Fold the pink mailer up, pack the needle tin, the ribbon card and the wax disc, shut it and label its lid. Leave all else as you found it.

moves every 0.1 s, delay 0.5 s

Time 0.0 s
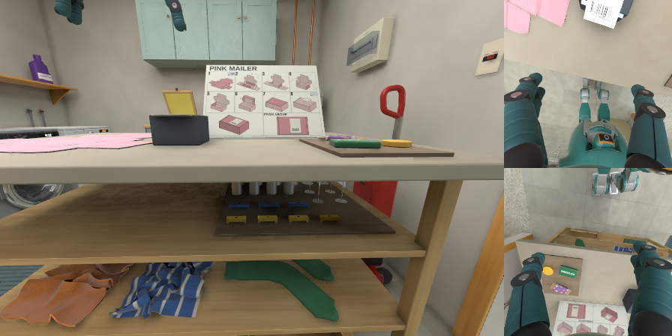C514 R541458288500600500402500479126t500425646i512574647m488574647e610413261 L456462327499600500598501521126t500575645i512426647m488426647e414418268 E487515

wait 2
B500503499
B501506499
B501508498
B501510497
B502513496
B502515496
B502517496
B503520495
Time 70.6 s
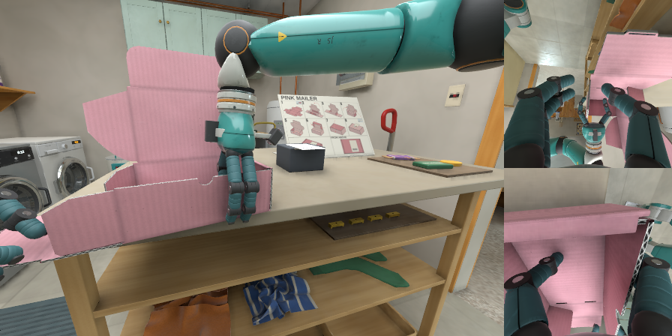C514 R493534319492600496540500408071t500454644i512543647m488543646e572473309 L448530287565571529460499591039t500529645i512472646m488473647e367468213 E487514

Rt500504503 L515501535t500502500i500498500m500500499
L519501526t500511500i500489500m500490499
L518500515t500513500i500487500m500486499
L518500509t500514500m500485500
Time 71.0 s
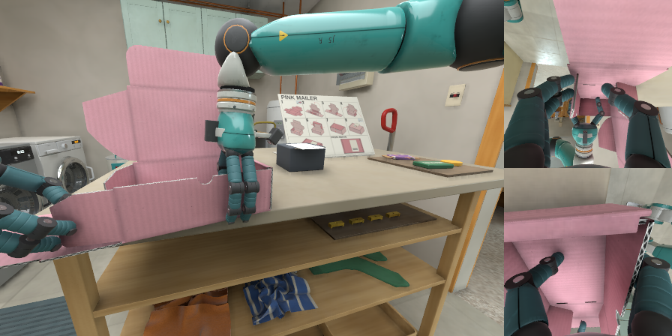C514 R494534319492600497540501408071t500455644i512543647m488543646e572473309 L446530300565570529459500591040t500529645i512472646m488471647e368474222 E487515

L518501507t500510500m500487500
L518500507t500508500m500490500
L519500507
L519500507m500495500e508499515
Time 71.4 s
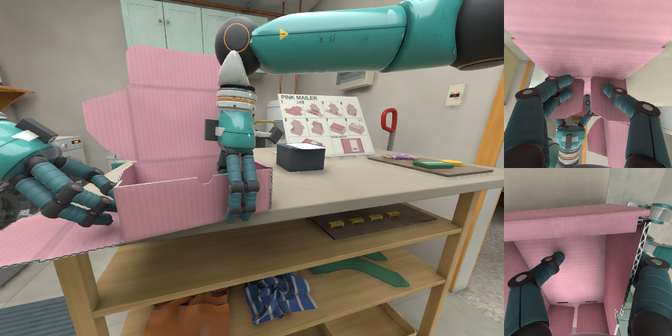C514 R493534319491600498540501408070t500456646i512543647m488543646e572473308 L452530311565570529459500591054t500536645i512465647m488465646e373479233 E487515

L518501507t500496500i500502500m500502500
L513501505t500490500i500506500m500507500
Lt500486499i500509499m500510500
L493501497t500488499m500509500
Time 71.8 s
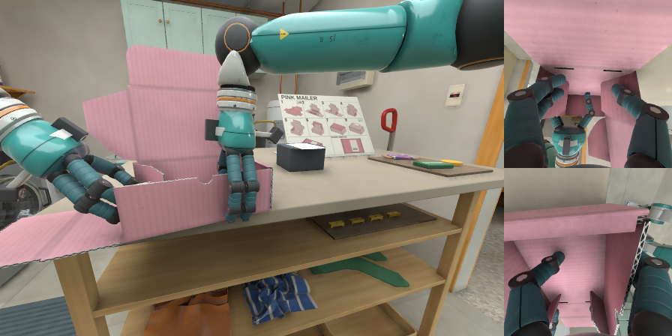C514 R494534319491600498540501408070t500456646i512543647m488543646e573473308 L460529314565570529459500591071t500545645i512460646m488455646e376480239 E487515

L480501492t500496500i500501500m500504500
L472501489t500503501i500497501m500499500
L471501489t500506501i500495501
L467498487500500500500t500506500m500496500
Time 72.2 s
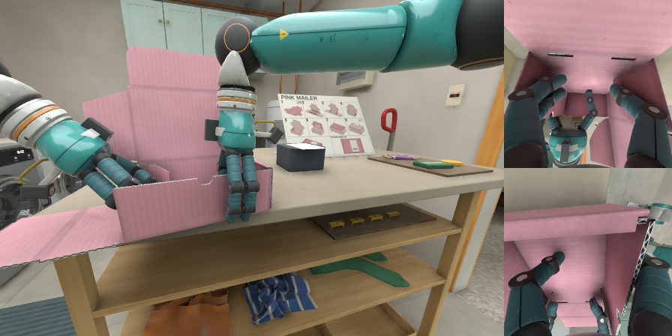C514 R493534319491600498540501408070t500456646i512543647m488543646e572473308 L466529315565570529459500591057t500537645i512464646m488461646e378480243 E487515

Rt500503501 L461496483502499501500t500506500i500495500m500495500
L460495478503499501500t500507500i500494500m500494500
L462496474503499500500t500506500i500494500m500494500
L468499469503499500500i500496500
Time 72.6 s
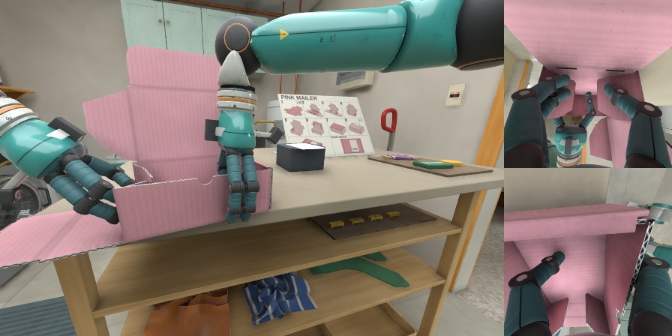C514 R494534319491600498540501408070t500456646i512543647m488543646e573473308 L455529311565570530459500591053t500535645i512465646m488465646e373478234 E487515

L476502462503499501500
Rt500502501 L481504459503499501500
L482504458503499500500
L482504457503500500500
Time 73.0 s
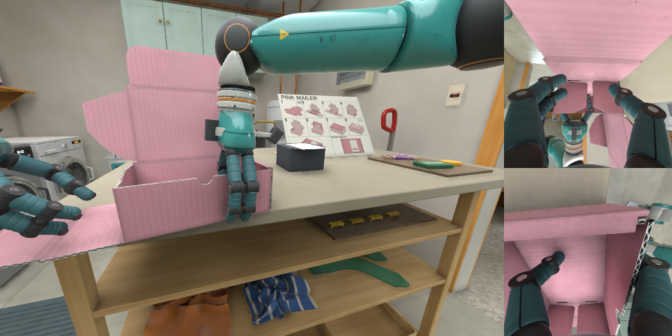C514 R493534319491600498540501408070t500456646i512543647m488543646e573473308 L437527299563569534457495590067t500543645i512458647m488458646e367470217 E487515

L482505458503500500500
L488503472502500500500
L495501491501500500500
Rt500503501
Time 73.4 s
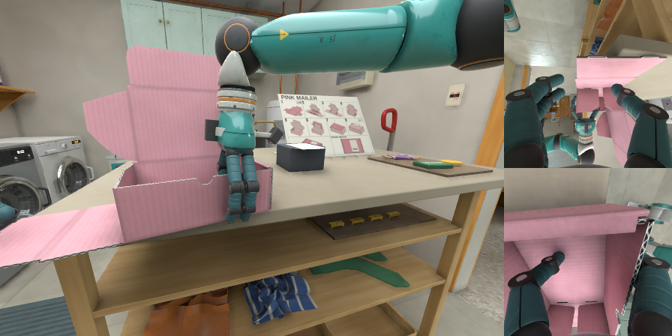C514 R494534319491600498540501408070t500456646i512543647m488543646e573473308 L428528280562568539455490589069t500544645i512457647m488457646e368454198 E487515

hold
hold
hold
hold
